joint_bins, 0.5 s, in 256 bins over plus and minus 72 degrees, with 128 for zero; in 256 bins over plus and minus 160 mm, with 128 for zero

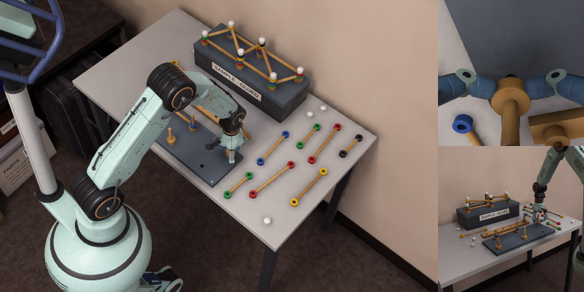R joints 6 38 104 2 31 -54, 478 -51 45, 0 0 -100, 68 74 0, 28, tips 0 -22 132, 19 11 132, -19 11 132. Torso joints 288. Base. Camera -245 -716 1576, 39 39 -83, 70 -71 -1

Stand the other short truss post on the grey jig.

127 130 126 125 130 131 23 128 128 128 128 128 128 128 128 128 128 128 128 128
